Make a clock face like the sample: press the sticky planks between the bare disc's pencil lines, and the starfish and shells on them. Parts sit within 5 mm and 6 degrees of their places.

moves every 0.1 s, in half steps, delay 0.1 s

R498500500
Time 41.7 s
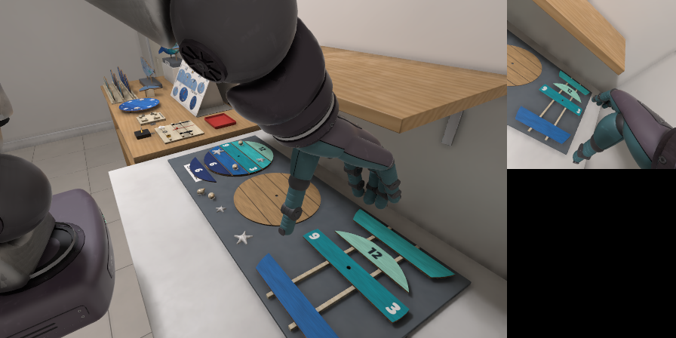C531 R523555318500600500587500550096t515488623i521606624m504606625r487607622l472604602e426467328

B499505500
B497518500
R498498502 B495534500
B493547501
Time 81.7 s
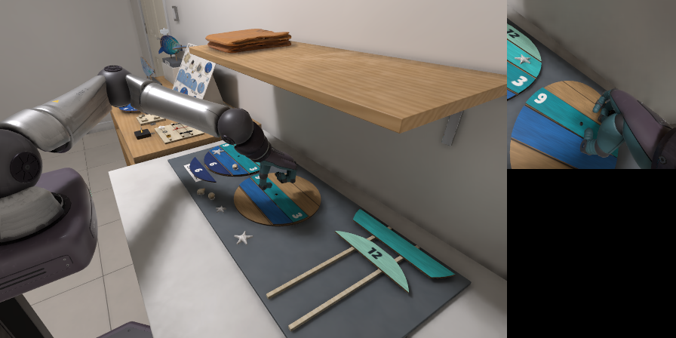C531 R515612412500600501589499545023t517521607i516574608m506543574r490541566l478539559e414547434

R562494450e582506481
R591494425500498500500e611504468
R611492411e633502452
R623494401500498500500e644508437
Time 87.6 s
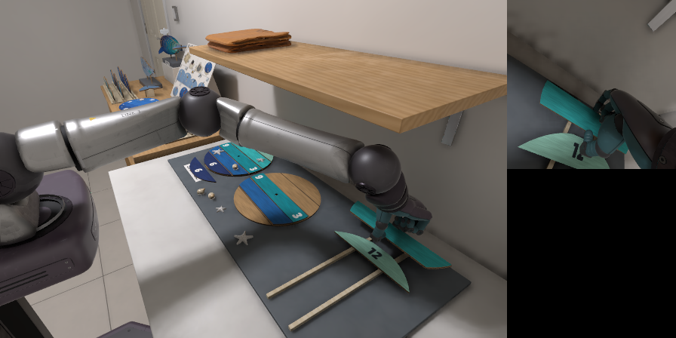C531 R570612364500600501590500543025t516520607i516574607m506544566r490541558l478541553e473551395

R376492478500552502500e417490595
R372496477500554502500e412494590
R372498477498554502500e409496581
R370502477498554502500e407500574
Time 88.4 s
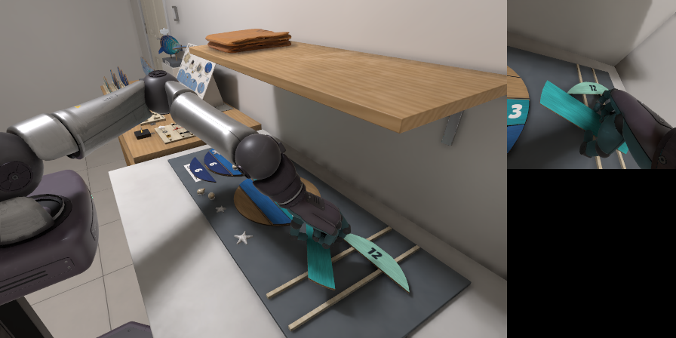C531 R528611357500600501599500483025t516520607i516574607m506544566r490541558l478541553e443548424

R396536480500544502500e423516535
R422534483500534502500
R449530489498522502500
R473524492
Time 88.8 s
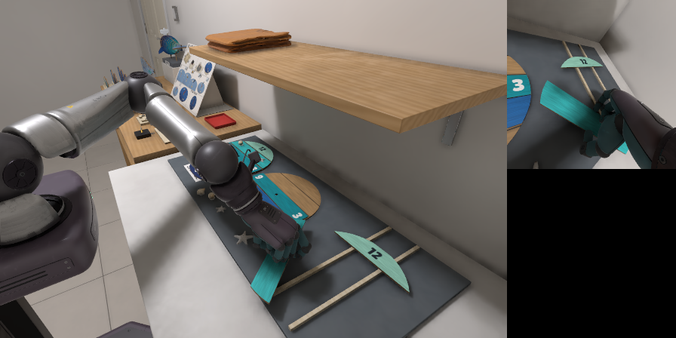C531 R510616354500600501591500458025t516520607i516574607m506544566r490541558l478541553e429550430

R489524496
R497522497
R500516498
R500512498
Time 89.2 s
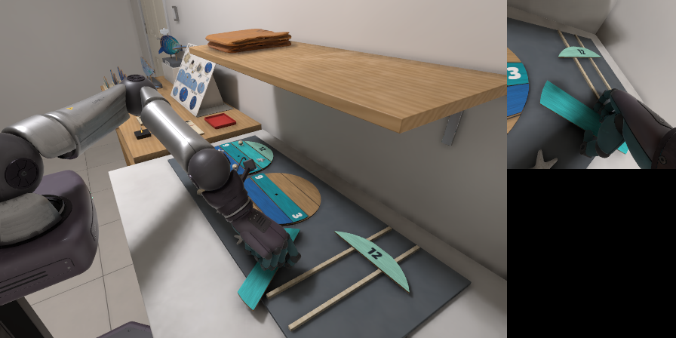C531 R507620353500600500588500453025t516520607i516574607m506544566r490541558l478541553e427553431

hold
Rt500502500i500498500
R498500498t499500500i500499500
R498500498t498498500i500502500
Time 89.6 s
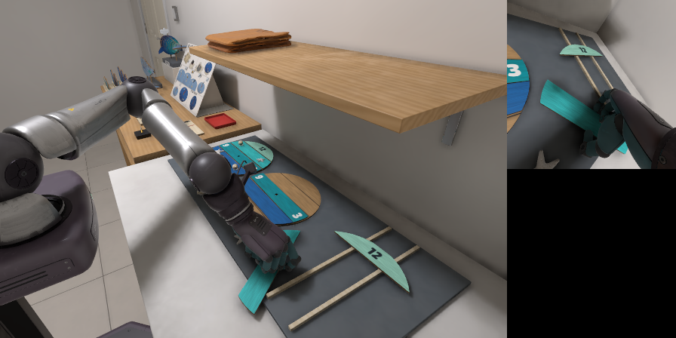C531 R507622353500600500588500453025t516520607i516574607m506544566r490541558l478541553e427553431

Rt499496502i500504500
Rt500497501i499505501m500500501r500500501l500500501
Rt501498501m500499505r500499504l500500503
Rt501499500m500500506r500499504
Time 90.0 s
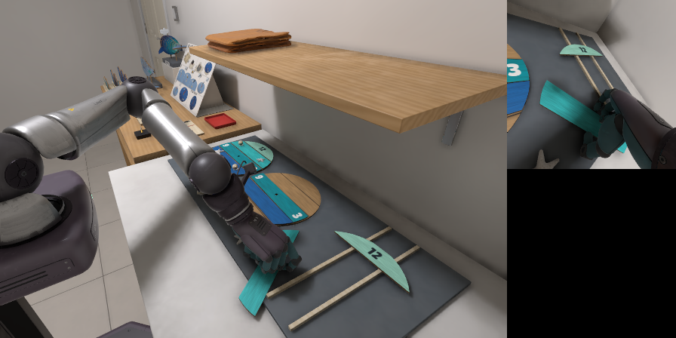C531 R507622353500600500588500453030t515516608i516577608m506544566r490541558l478541553e427553431

Rm500500506r500500504l500500503
Rr500501503
Rr500500502l500500502
Rm500500501r500500502
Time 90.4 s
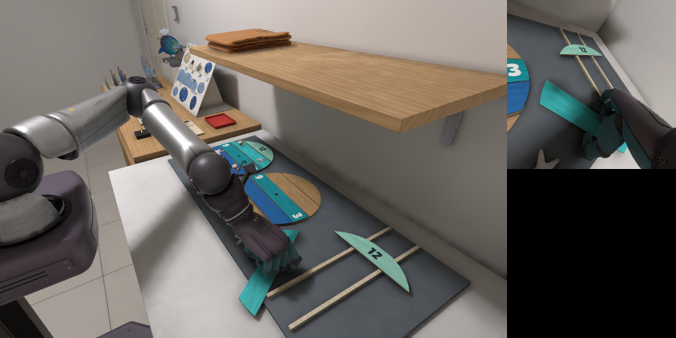C531 R507622353500600500588500453031t516515608i516579608m506544573r490541564l478541556e427553431

Rl501498503
hold
Rr500500501
hold
hold
R501500496
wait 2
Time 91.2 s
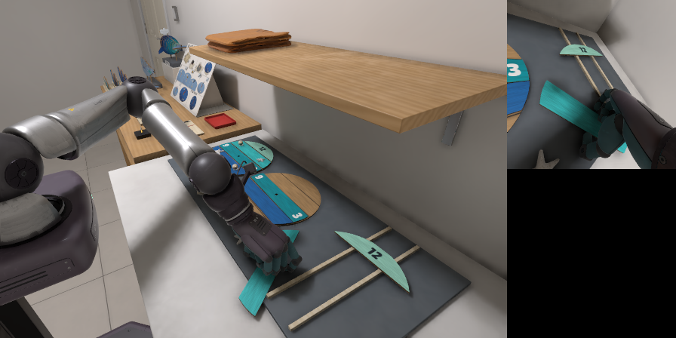C531 R507622353500600500588500453031t516515608i516579608m506544574r490541566l479539560e427553431

hold
R498492498
R498480498e498494500
R498464498
R500454498502494500500
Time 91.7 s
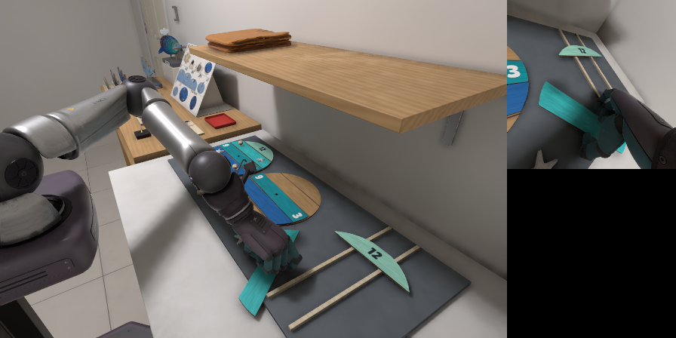C531 R507620353500600500588500453031t516515608i516579608m506544574r490541566l479539560e427553431

R500450498502478500500
R500454498500460500500e525482489
R500466498500438500500e545494483
R500480498500420500500e567502473
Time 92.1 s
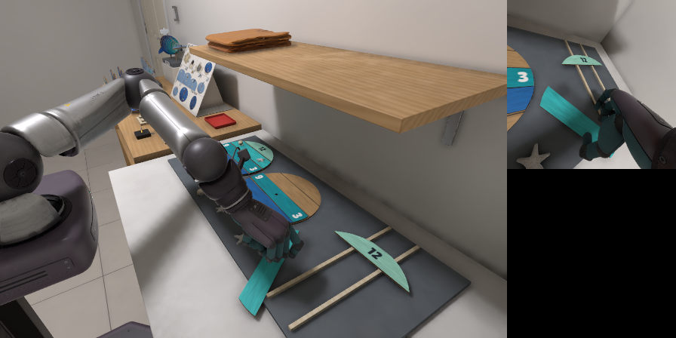C531 R507612353499600500594501467031t516515608i516579608m506544574r490541566l479539560e429548430

R500490498502406498500e590506460
R500494498502400498500e601504448
R500496498502396498500
R500498498502396498500e603504430
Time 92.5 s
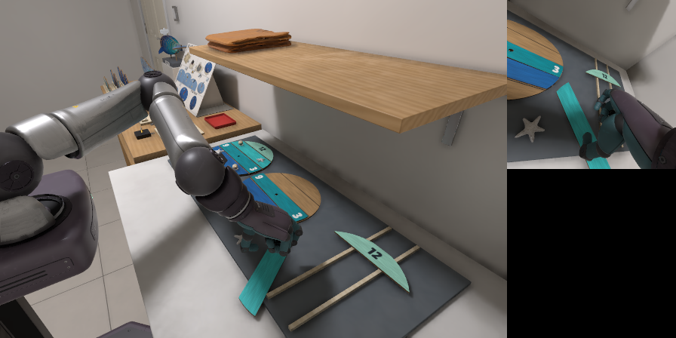C531 R507611354499600500598501520031t516515608i516579608m506544574r490541566l479539560e442549424

R500500498502396500500e595498426
R498502498502396500500e583464426
R498500500502396500500e573422415
R498498500502396500500e559394412
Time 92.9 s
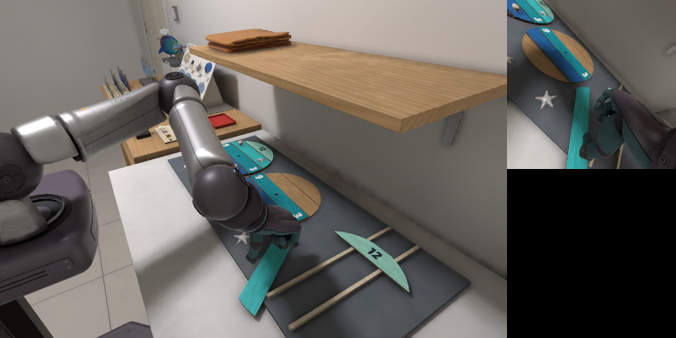C531 R507611354499600499568501573031t516515608i516579608m506544574r490541566l479539560e458548413

R500496500502396500500e545390411
R500498500502396500500e535398411
R500498500502396500500e526410416
R500496500502398498500e520430426
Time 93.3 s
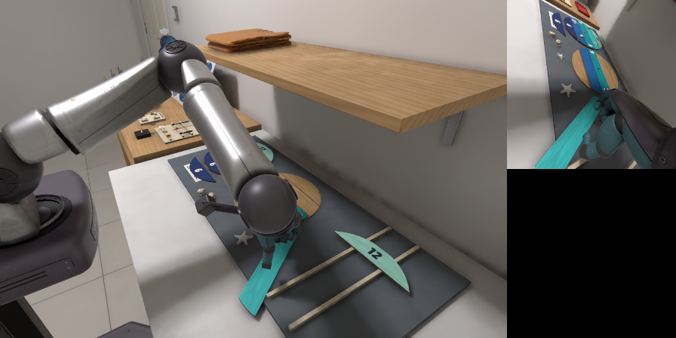C531 R507611354499600500513500599031t516515608i516579608m506544574r490541566l479539560e466530398

R500496498500398498500e515460448
R500500498500398500500e512480464
R500506500500398500500e509494477
R500510500500400500500
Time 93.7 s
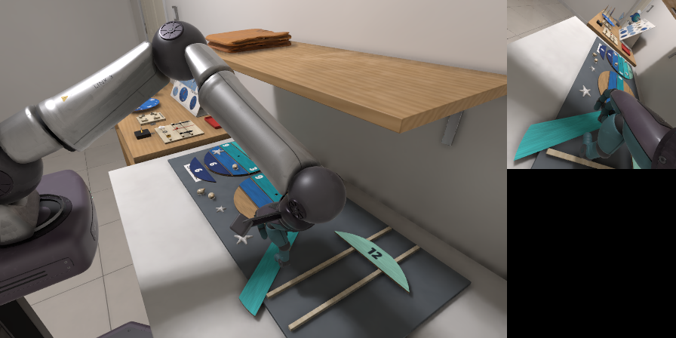C531 R507611354500600500454500589031t516515608i516579608m506544574r490541566l479539560e469521388

R498514500500412500500
R498516500500426500500
R498514502500450500500
R498512500500470500500
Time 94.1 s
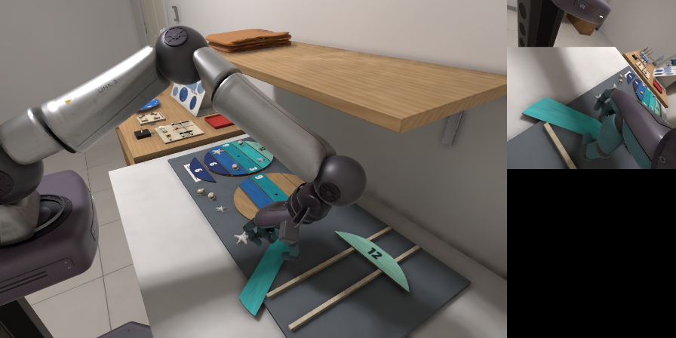C531 R507613354500600500417500555031t516515608i516579608m506544574r490541566l479539560e470523388

R498506500500486500500
hold
hold
hold
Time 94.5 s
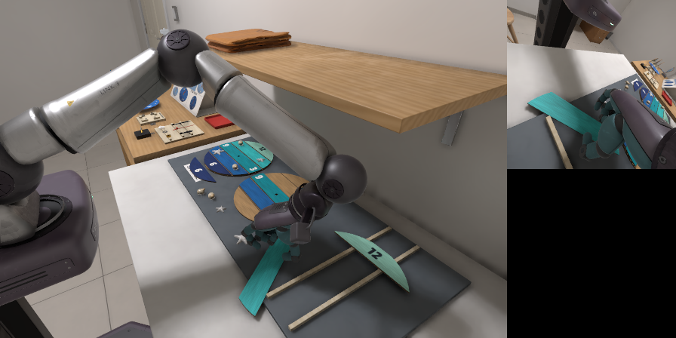C531 R507615354500600500412500547031t516515608i516579608m506544574r490541566l479539560e470524389

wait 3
R500510500
R500520500498498500500
R500532502
R498536502500496500500
R498530502
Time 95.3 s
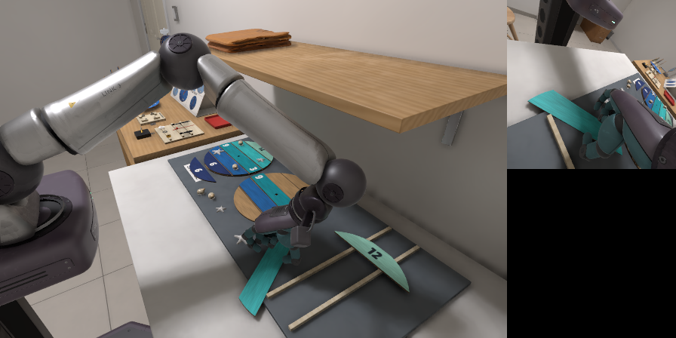C531 R508618354500600500411500546031t516515608i516579608m506544574r490541566l479539560e470526390

R498522500
R500514500
hold
R498504500
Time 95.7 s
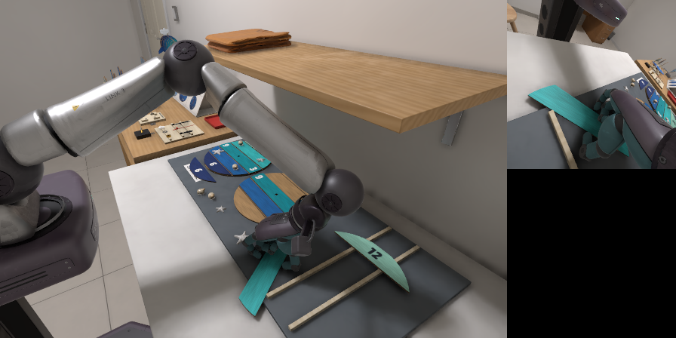C531 R508622355500600500411500545031t516515608i516579608m506544574r490541566l479539560e471529390

hold
Rt500504498i500495499
Rt500504499
Rt500505499
Rt501504500i501495500
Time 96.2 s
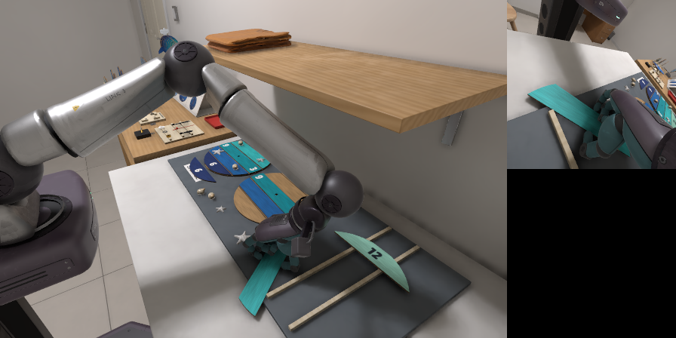C531 R507623355500600500411500545026t516518607i516575607m506544574r490541566l479539560e472529390

Rt500499500i500499500
Rt500501499i500497499m500500499r500500499l500500499
Rt500503499i500497499m500500497r500500497l500500498
Rt500504499i500496499l500500497
Rm500500497r500500497
R498498498m500500497r500500497l501501498
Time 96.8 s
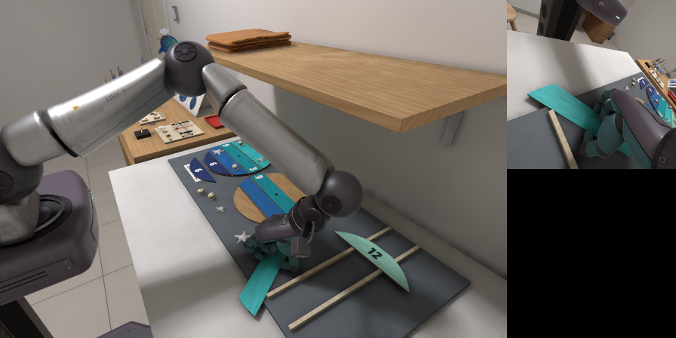C531 R507623355500600500411500545024t516520606i516574607m506544571r491540563l479539557e472529390

Rt501504499i501495499m500500497l501501498
R498496498t501505499i501494498m500500497r499500497l500501498
hold
R498494498t500506499i501493498m500500497r500501497l500500498
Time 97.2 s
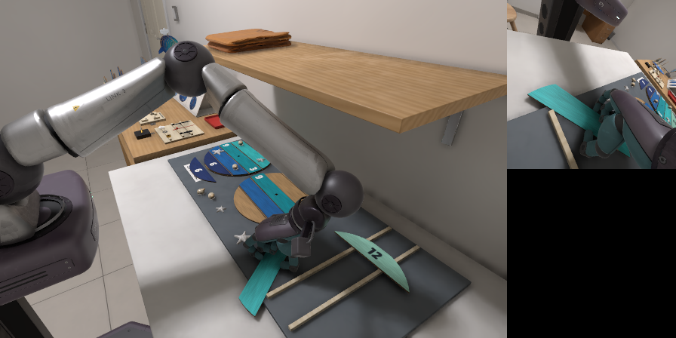C531 R507623355500600500411500545024t516520607i516574608m506544567r490541560l479540555e472529390

hold
R498494498t501508498i501492498m500500497r500501498l500501498
R500496500
hold
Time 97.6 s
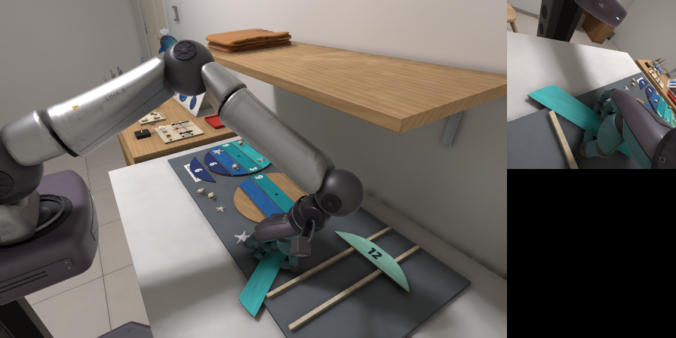C531 R507622354500600500411500545024t516520607i516574608m506544564r490542558l478541553e471529390

R500498500m500501499r500501499l500501499
hold
hold
R498490500t500507498r500501499
R498480500t500506498i501493498
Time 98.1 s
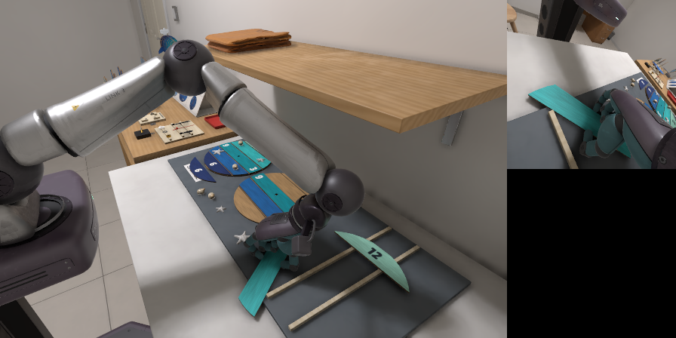C531 R508622355500600500411500545025t517520607i516573608m506545563r490542556l478542551e471529389

R498466502500504500500i501494498
R499458504500510500500t500505498
R503454515500530500500t500505499
R508456530500552500500
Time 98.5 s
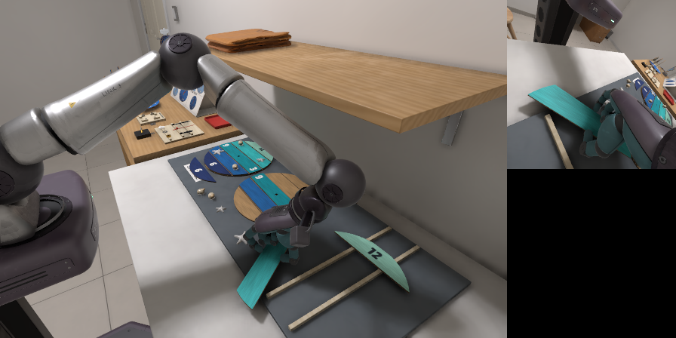C531 R508616355500600500412500548025t517520607i517573608m506545563r490543556l478542551e470526390

R512466548500580500500i501495498
R516480561500602500500r499500500
R520490572500614500500m500500501
R521496576500618498500
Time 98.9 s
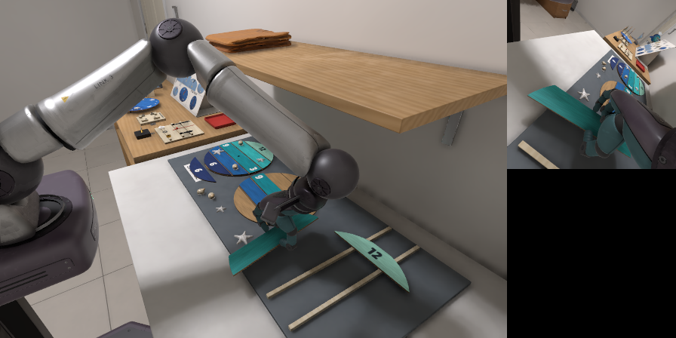C531 R510611363500600499445500583025t517520607i517573608m506545563r490543556l478542551e468520389

R520498578500612498500
R520498578500608498500e441466549
R520498578500600498500e435472556
R520498578500594498500r500500501
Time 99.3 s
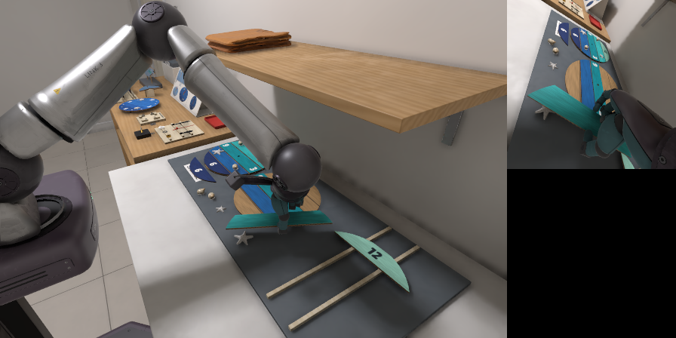C531 R514611377500600499507501600025t517520607i517573608m506545564r489543556l478542551e460513395

R520500578500586498500
R518500577500578498500
R518500577500570498500
R520498578500564498500l501499501
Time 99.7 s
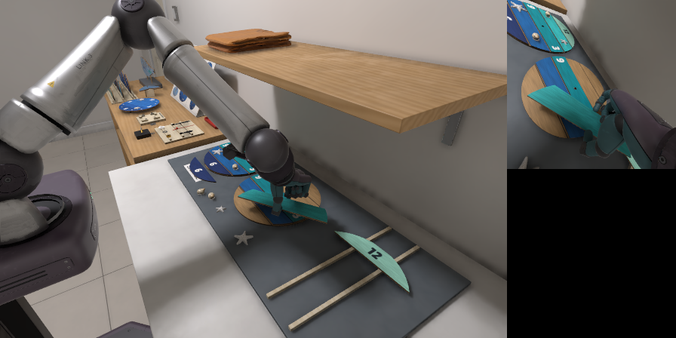C531 R518611390500600500555500584025t517520607i517573608m506545564r490543557l478542551e448509405

R520500578500558500500e435506548
R520500578500552500500
R520506578500544498500
R521510576500536498500
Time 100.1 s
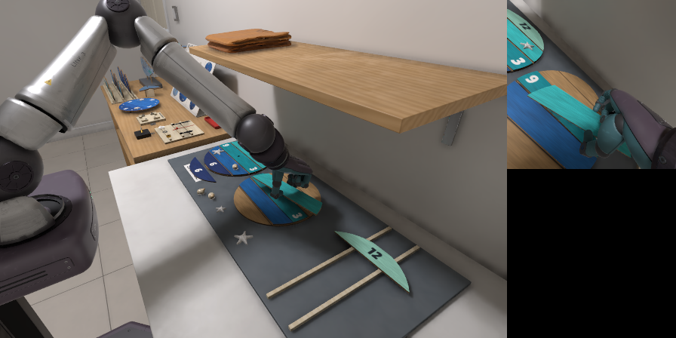C531 R521611404499600500580501560025t517520607i517573608m506545564r490543557l478541552e437509412

R518516567500526498500
R515518556500520500500
R509516537
R506512522500506500500
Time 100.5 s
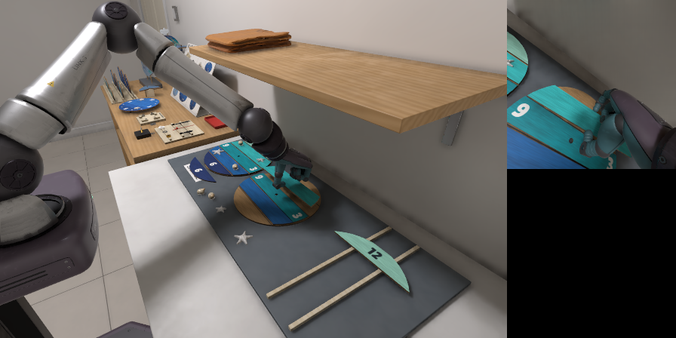C531 R525614416500600500588500547025t517520607i517573608m506545564r490543557l478541552e432512417

hold
hold
R498500498
hold
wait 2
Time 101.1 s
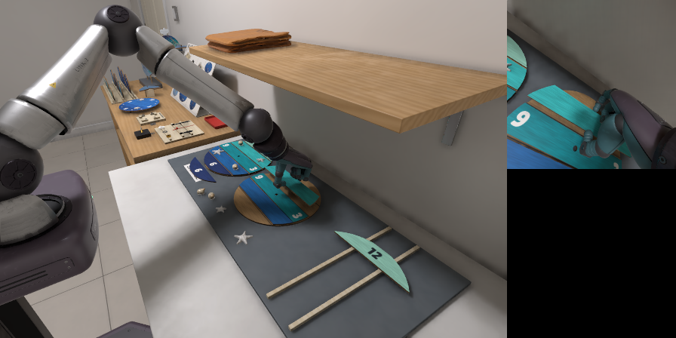C531 R525615418500600500589500546025t517520607i517573608m506545564r490543557l478541552e431514418

hold
R499506496
R499512494500500498500
R499520494
R499522494
R499520496e504520509
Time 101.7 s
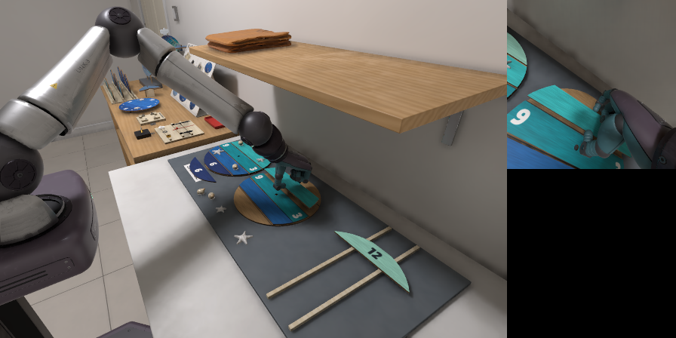C531 R525617417500600500589500546025t517520607i517573608m506545564r490543557l478541552e432515419

R501516496
R500512498
R500508498t499503499i500496499
Rt500501500i500499500
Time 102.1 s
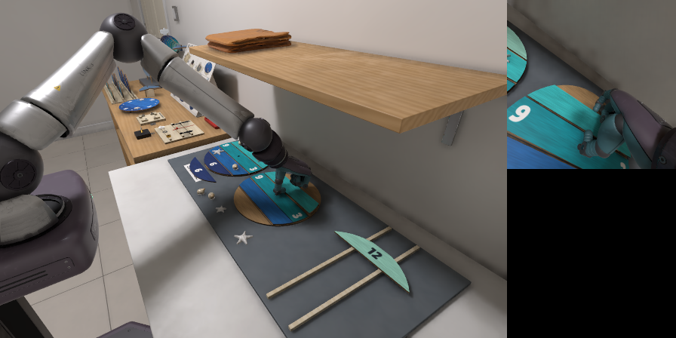C531 R525621417500600500589500546025t517520607i517573608m506545564r490543557l478541552e433518420

R498500498t500499500i500501500
Rt499497501i500503500
Rt498495501i500505500
hold
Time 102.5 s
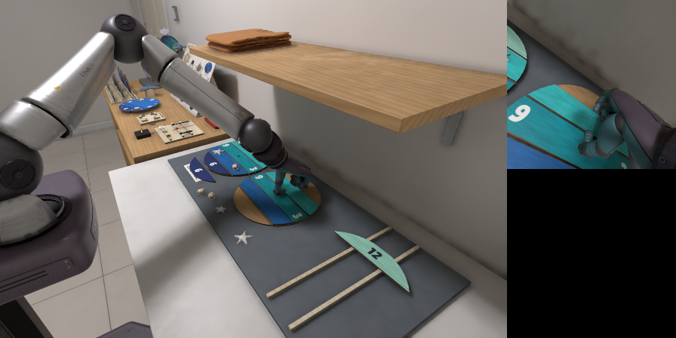C531 R525621417500600500589500546026t516519607i517575608m506545564r490543557l478541552e433518420

hold
Rt500497501
Rt500497501
Rt501496501
hold
Rt501496500
hold
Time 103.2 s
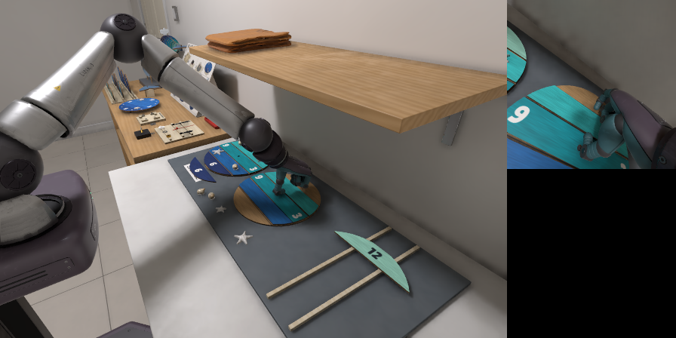C531 R525621417500600500589500545032t515515608i517579608m506545564r490543557l478541552e433518420

Rt501496500
Rt502496500
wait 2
R498500498
R498498498t501504499i500494500m500499511r500497509l501498507
R498496498t500507500i499499500
Rt500507499i500495499m500499506r500499505l500499504
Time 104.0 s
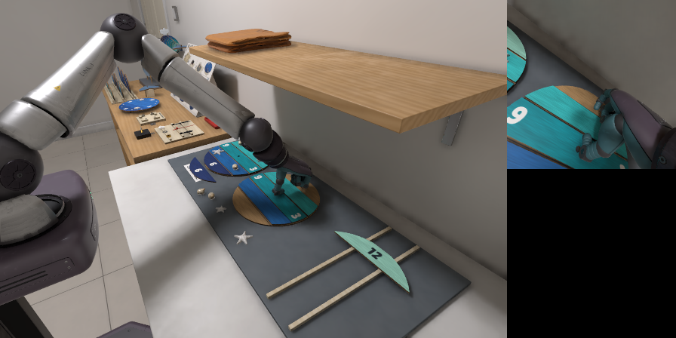C531 R525620417500600500589500546032t517514608i517577608m506544566r490542559l479540554e433518420

Rt500509497i501492497m500500498r500501498l500501499
R498498498t500502499i501495500m500500501r500500501l500500501
Rt500501500i500496501
hold
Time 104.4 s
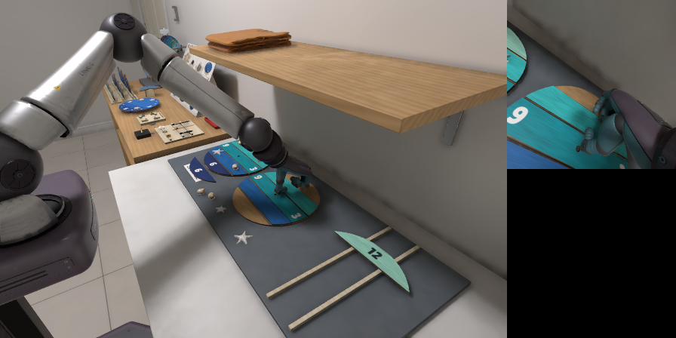C531 R525620417500600500589500546018t517524605i517569606m506544572r490541564l478539558e433518420

Rt500503500
Rt500501499i500498499
Rt501505498i501493497m500500497r500500498l501501498
Rt500501500i500498500m500500499r501500500l501500500
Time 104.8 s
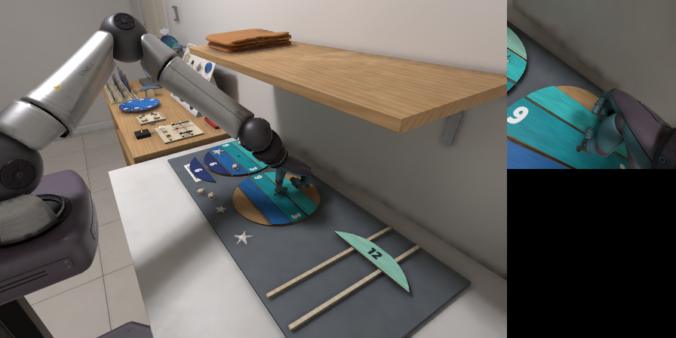C531 R525620417500600500589500546016t517525606i517568607m506544574r490540566l478539560e432518420

R500504498t501505499i501495499m500500498r500500498l500500499
R500510498t500499501i499504501m500500502r500500501l500500501
R500516498t500499501i499503501
R498520498
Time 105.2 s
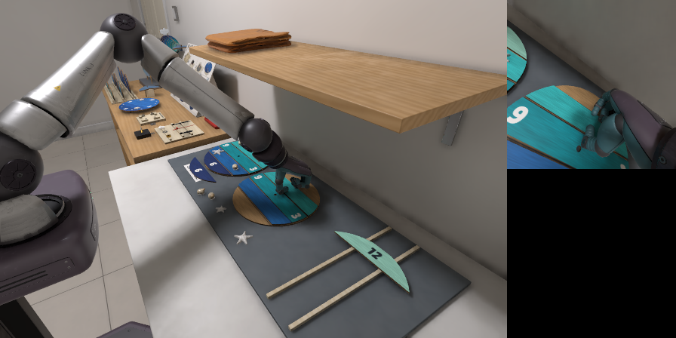C531 R525621417500600500589500546011t517528605i518564606m506544573r490540565l479539559e433518420

R498522498i499503502
R498524498t500498502
Ri499504503
hold
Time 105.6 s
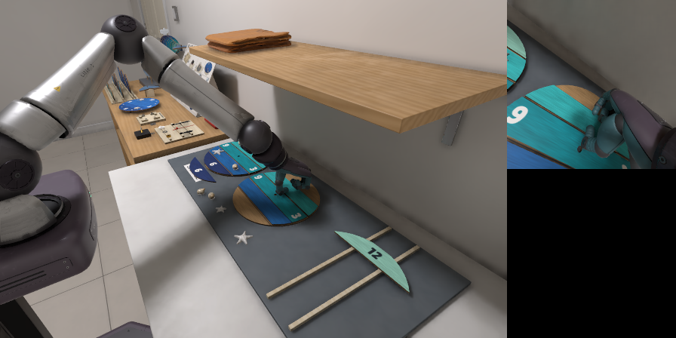C531 R525621417501600500589499545012t517527604i518565606m506544574r490540566l479539559e433519420

Rt500498503i499505504
hold
Ri499506504
Rt500497504
R497518497i498507505
R497506497
R498490498t500496505i498508505
R498470498i498508505e489480496
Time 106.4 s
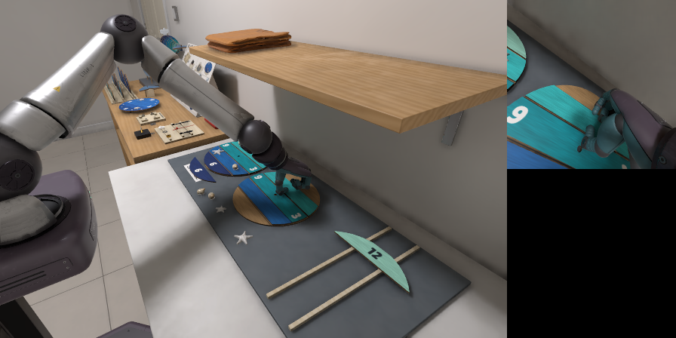C531 R525621417501600500589499545012t517528605i518566607m506544574r490540566l479539559e433518420

R498456498t500494503i498509503e485474493
R498448500t500498499i500502500e481470492
R498456498t500501497i501497497
Ri501495497
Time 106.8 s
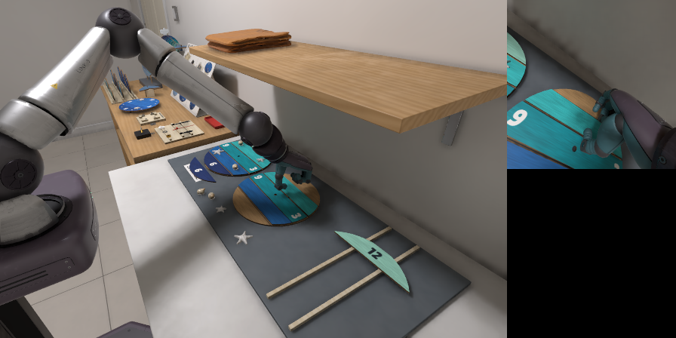C531 R525616417501600500589500545022t517522609i516575611m506544574r490540566l479539559e431514419

R498490498
hold
hold
Re496514511
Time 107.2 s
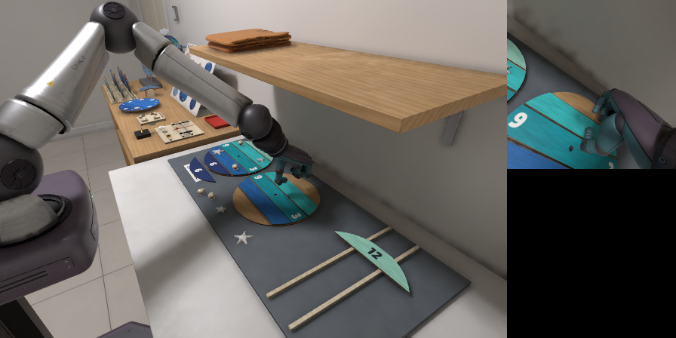C531 R525612417500600500589500546018t517524607i517570608m506544574r490540566l479539559e430512418

Re486540530
Re476566544
Re471582549
Re472592547
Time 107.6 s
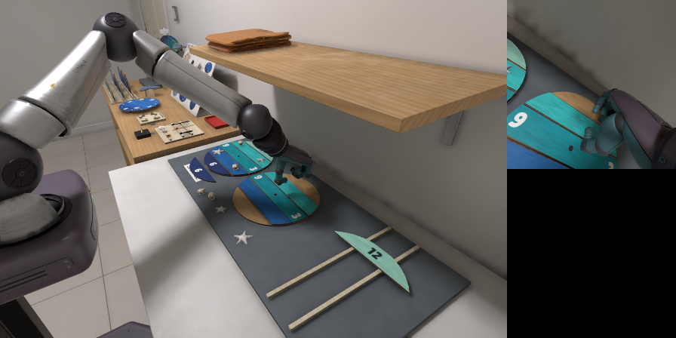C531 R525613417500600500589500546018t517524607i517570608m506544574r490540566l479539559e428518422

Re474598544
Re476600538
Re481606531
Re483596523
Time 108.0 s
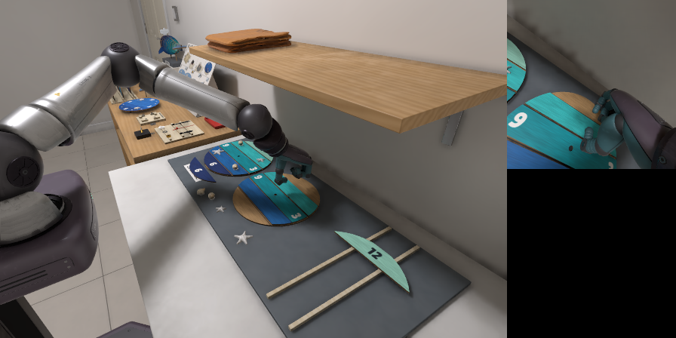C531 R525612417500600500589500546018t517524607i517570608m506544574r490540566l479539559e423533429

hold
hold
hold
hold
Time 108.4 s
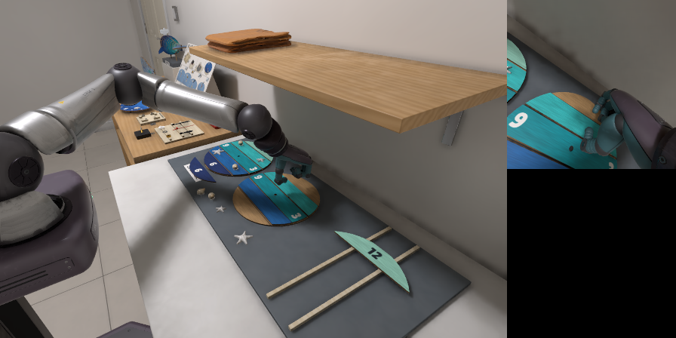C531 R525612417500600500589500546018t517524607i517570608m506544574r490540566l479539559e421545432

R504498491t499491501i499509500e506506499
R510496482e517504495
R523494460500498502500e537500489
R538492435t499497500e561498480
R555492405e589500468
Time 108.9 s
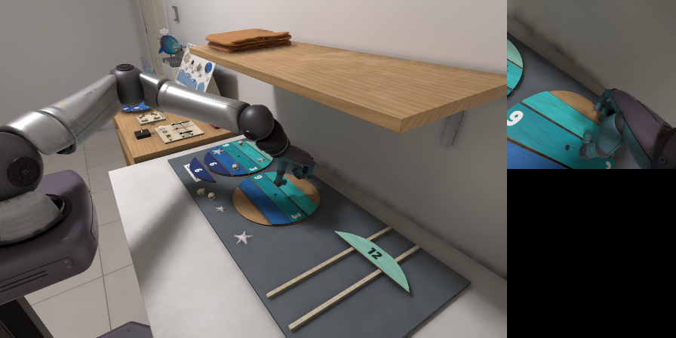C531 R526612415500600500589500546030t516516608i516578608m506544574r490540566l479539559e423546432

R567492385502498500500e608504455
R574494373502496498500e616506445
R577496369500496498500
R577498367500496500500
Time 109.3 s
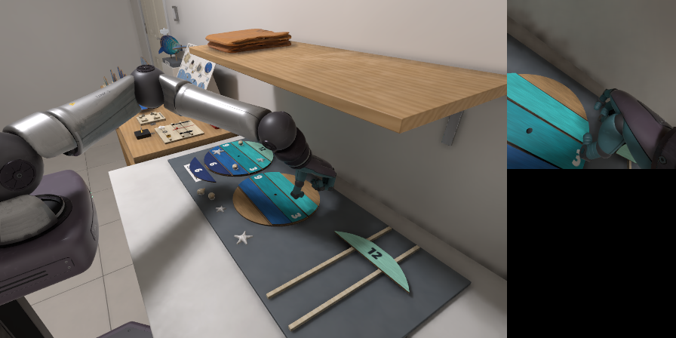C531 R537611397499600500588500547031t516515607i516579608m506544574r490540566l479539559e440546425

R577502369500496500500e612510415
R577504369e608514406
R576510373500496498500e598522402
R567514385
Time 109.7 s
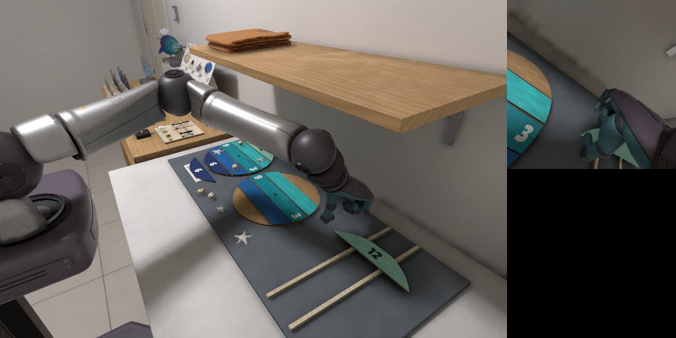C531 R550611375499600500587501549031t516515607i516579608m506544574r490540566l479539559e459547411

R555516405
R536514434
R520510461
R508506483
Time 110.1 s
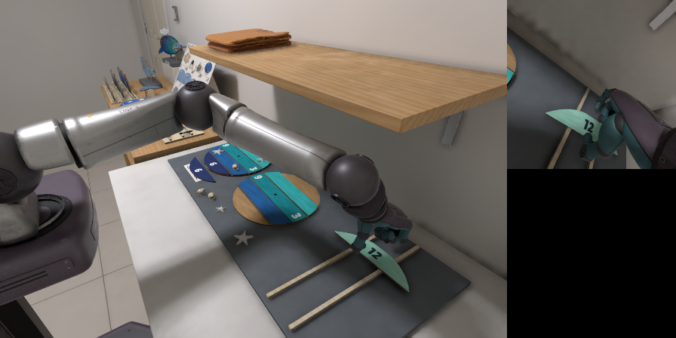C531 R561614358500600500586500550031t516515607i516579608m506544574r490540566l479539559e472550396

R501502494500500500500
hold
hold
hold
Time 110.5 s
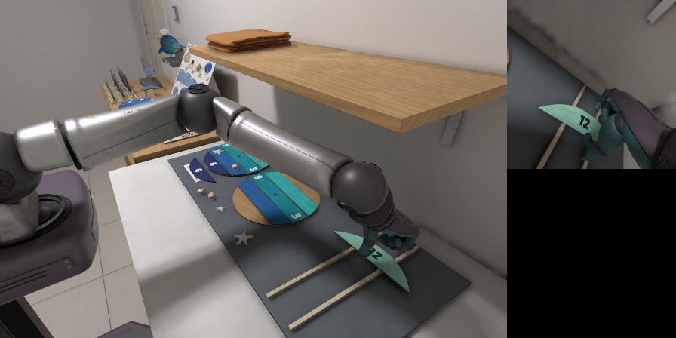C531 R562615356500600500586500551031t516515607i516579608m506544574r490540566l479539559e473550394

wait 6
R498504502
R498512502
R496522501500498500500
R496526501
R496524499
